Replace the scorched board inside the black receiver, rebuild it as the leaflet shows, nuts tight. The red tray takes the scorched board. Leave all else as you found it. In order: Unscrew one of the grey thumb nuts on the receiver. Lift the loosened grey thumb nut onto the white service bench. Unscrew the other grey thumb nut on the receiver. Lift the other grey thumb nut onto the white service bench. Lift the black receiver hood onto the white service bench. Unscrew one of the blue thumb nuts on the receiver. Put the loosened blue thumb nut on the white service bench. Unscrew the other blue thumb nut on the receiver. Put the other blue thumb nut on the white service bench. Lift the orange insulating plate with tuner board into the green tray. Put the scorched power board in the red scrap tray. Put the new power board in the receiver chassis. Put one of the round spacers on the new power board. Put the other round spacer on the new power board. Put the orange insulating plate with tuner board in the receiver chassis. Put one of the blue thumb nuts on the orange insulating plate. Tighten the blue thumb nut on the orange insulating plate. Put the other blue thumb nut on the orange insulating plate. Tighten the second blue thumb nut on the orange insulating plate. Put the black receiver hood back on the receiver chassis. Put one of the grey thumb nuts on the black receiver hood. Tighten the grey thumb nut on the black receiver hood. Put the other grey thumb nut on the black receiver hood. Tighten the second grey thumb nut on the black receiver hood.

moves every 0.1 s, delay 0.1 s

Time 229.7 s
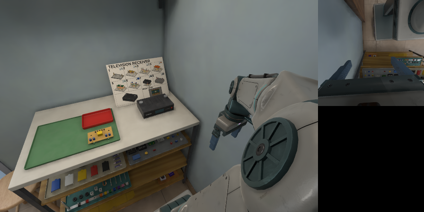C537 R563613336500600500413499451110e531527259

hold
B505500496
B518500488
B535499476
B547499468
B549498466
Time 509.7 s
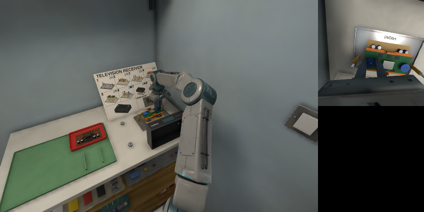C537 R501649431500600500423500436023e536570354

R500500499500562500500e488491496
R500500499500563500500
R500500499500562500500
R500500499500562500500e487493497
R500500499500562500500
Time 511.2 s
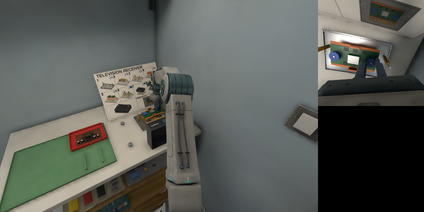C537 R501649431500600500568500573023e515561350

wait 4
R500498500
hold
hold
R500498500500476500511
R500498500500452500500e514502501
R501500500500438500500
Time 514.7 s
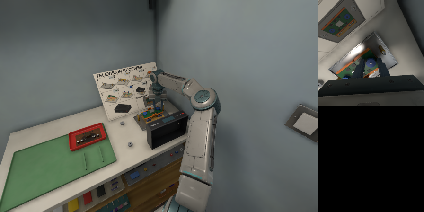C537 R501649431501600499600499506034e545582357

R500499500500521500500e499498499
R500500500500545500500
R500500500501557500500
R500500500501560500496e494489497
R500500500500561500500
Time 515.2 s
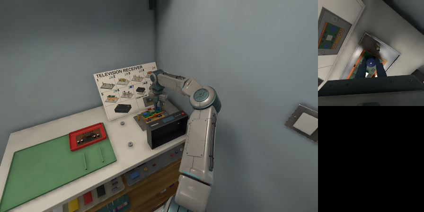C537 R501649431501600500589499454024e544580357

R500500500500561500500
R500500500501560500500e492489497
R500500500501560500500
R500500500500560500500
R500500500500560500500e491490497
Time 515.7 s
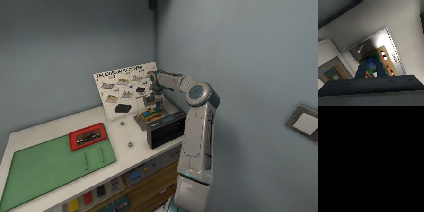C537 R501649431501600500504499400023e540575355

R500500500500560500500
R500499500501561500500
R500499500501561500500
R500499500501560500500e490492497
R500499500500560500500
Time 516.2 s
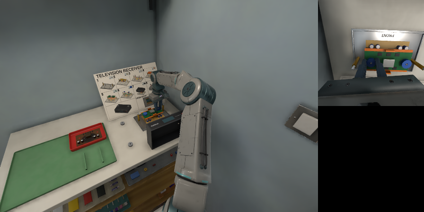C537 R501649431500600500416500446023e535569353

R500499500500560500500
R500499500500560500500
R500499500501561500500
R500499500501561500500e488492497
R500499500500559500500
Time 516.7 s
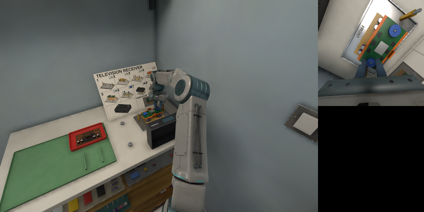C537 R501649431500600500410500544024e528565352

R500499500500551500500
R500499500500542500500
R500499500501535500500
R500499500501533500493
R500499500500533500500e494498499
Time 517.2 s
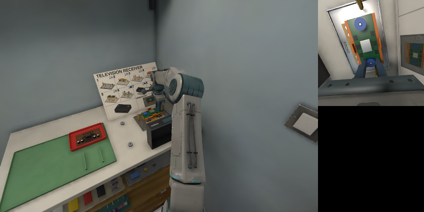C537 R501649431501600500466500594025e523563351

R499500500500533500500
R500500500500534500505
R500500500501532500500
R500500500500522500500
hold
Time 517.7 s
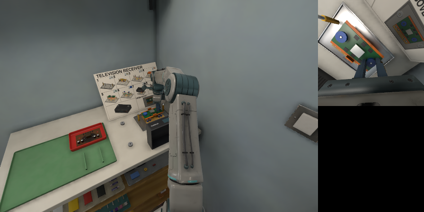C537 R501649431501600500519500598025e519562350

hold
hold
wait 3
R500499500500515500500
R500499500500527500500
R500499500501523500500
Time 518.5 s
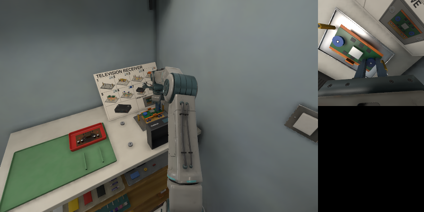C537 R501649431501600499535500594025e518562350

R500500500501510500500
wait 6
R500501500
hold
hold
R500501500500514500500e500501500
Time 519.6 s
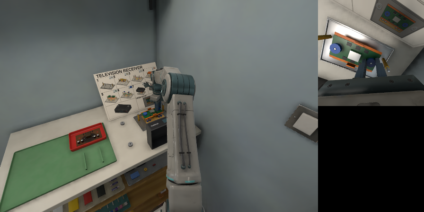C537 R501649431501600500548500588024e516561350

R500501500500526500500
R500501500500523500500
hold
hold
hold
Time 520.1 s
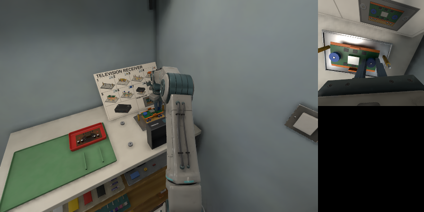C537 R501649431501600500568499574024e515561350

R500500499500502500510
hold
R500500500500501500500
hold
hold
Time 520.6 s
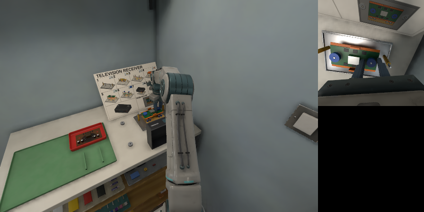C537 R501649431501600500569500572034e515561350

hold
R500486500
R500472500
R500457500
R500452499
R500447497500498500500
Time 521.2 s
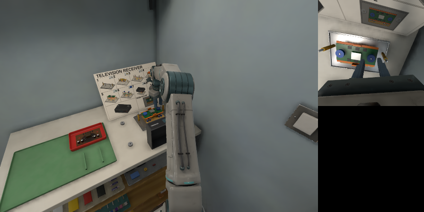C537 R501640431501600500569500572034e515558348

R500447490499494501540
R501456475497484502500e510478479
R503469460496474503500e515472471
R504484449494466502500e516470465
R504494443493463502500
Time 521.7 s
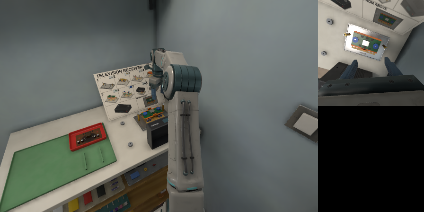C537 R501617422499600497553503585074e518549338

R504500441492462501500
R506501441492462501500
R505500441492462500500
R505500442492462500500
R505500446493464499500
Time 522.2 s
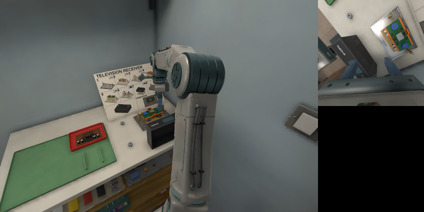C537 R503616394502599485492515599074e522536320

R506500453494469498500
R504500471496480498500
R502501488
hold
hold
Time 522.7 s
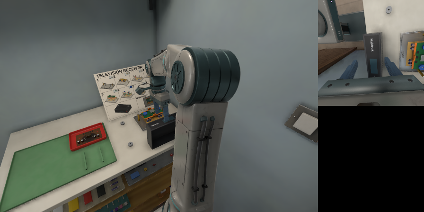C537 R505615375512597481452523585074e520530307

hold
R500513500500500500497
R500525500
R500528499
R500520500
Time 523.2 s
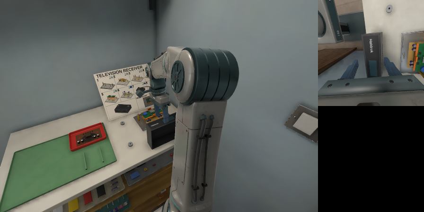C537 R505619375512597480452523585071e520530308

R500511499
R500504500
Re504501502
hold
R501500500500500500460
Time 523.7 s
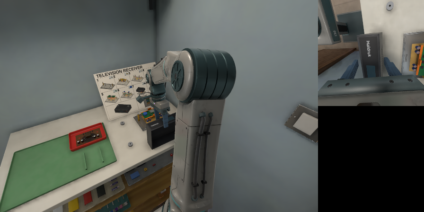C537 R505626375512597480452523585071e521531310

R500500500500500500460
R500500500500500500460
R500500500500501500490
R500500500500500500490
R500500500500500500490
hold
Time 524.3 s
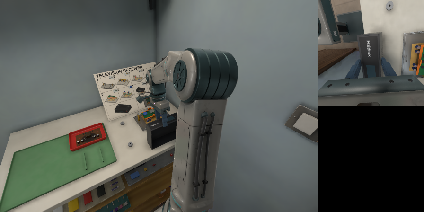C537 R505626375512597480452523585055e522531311

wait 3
R499488502501500501500
R497476505504500503500
R495472511510499506500
R493477516515499508500
R491481519517499509500
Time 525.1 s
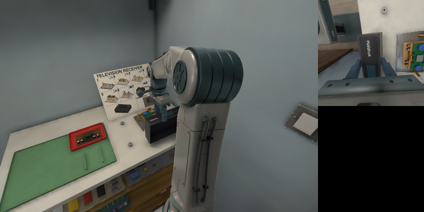C537 R504618378506599489450513586055e521530306

R491483519517499509500
R491486518518499510500
R492489517518499510500
R494493515518499510500
R494496513517499510500
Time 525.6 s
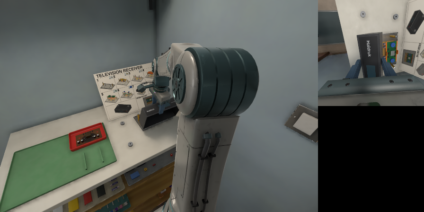C537 R499611387489598519450478584055e519526295

R495499512517500511500
R495501511517500511500
R496503511517500511500
R496505510517500510500
R497506509516501510500
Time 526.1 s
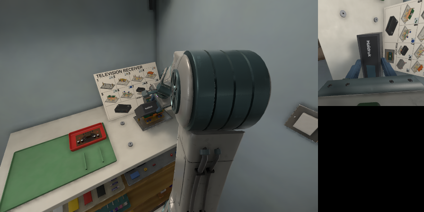C537 R497612393471584546456446572055e518525287

R497506508515500509500
R497507508514500508500
R497508507514500508500
R497509507513500508500
R497509507514500508500
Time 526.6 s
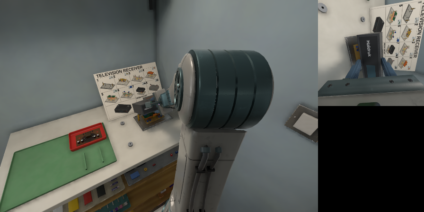C537 R495615397461565565466424556055e519525288

R496510508514500509500
R496511508515500510500
R496513509517500510500
R497514510518500510500e525516543
R497515509518500510500
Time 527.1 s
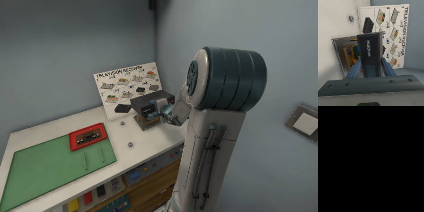C537 R493621402452539579480408533055e526528300

R498512507514501508500
R498507503
R499501501502500501500
hold
hold
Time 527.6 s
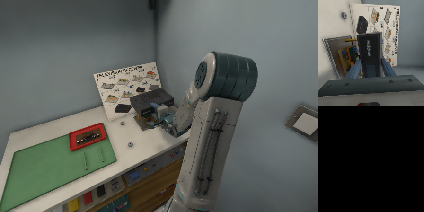C537 R493625404450523584488403519055e534535315

R501513501501500500500
R501526501
R502535501501501500500
R501534501
R500532499e513525532
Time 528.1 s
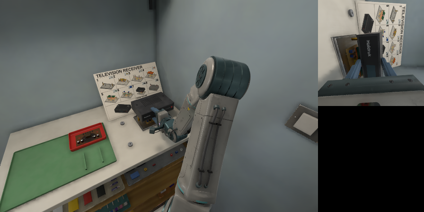C537 R493636404451522584488403519055e537540323

R500531500e513525528
R501523500e509520520
R500514499e504512513
R500507499499500499500e501504505
R500505500498500498500
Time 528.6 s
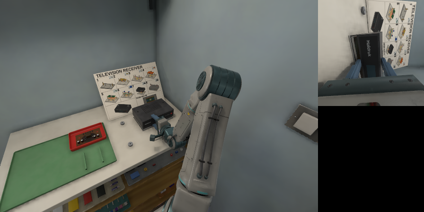C537 R493647404451522584488403519055e541551335

R500503500
hold
hold
hold
R499498501499499499500
R499497502496499498510
